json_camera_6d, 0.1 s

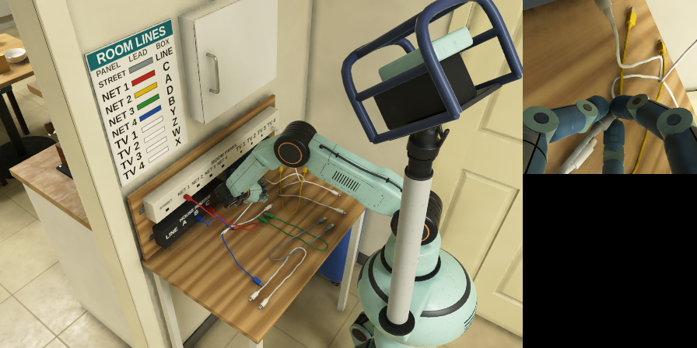R 0 57 1681, 43 -4 90, 89 -14 -43, 8, tips 0 -10 147, 8 5 147, -12 11 147. Base. Camera 1200, -1 -76 -64
{"arm": {"position": [0.000, 0.057, 1.681], "rotation": [-0.138, -0.990, 0.025, 0.894, -0.136, -0.426], "gripper": 0.008, "thumb": [0.000, -0.010, 0.147], "index": [0.008, 0.005, 0.147], "middle": [-0.012, 0.011, 0.147]}, "base": [0.000, 0.000, 0.000]}

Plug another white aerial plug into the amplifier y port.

{"arm": {"position": [0.024, 0.046, 1.678], "rotation": [-0.111, -0.994, 0.023, 0.871, -0.109, -0.478], "gripper": 0.000, "thumb": [0.000, -0.003, 0.143], "index": [0.008, 0.005, 0.147], "middle": [-0.006, 0.000, 0.142]}, "base": [0.000, 0.000, 0.000]}
